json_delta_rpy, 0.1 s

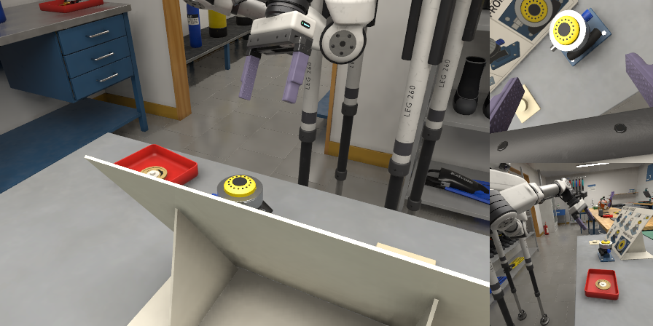R 645 94 222, 52 13 -84, -20 -94 -27, 110. Camera 1105 471 462, -62 -58 -53, -67 74 -3

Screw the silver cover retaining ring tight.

{"done": true}
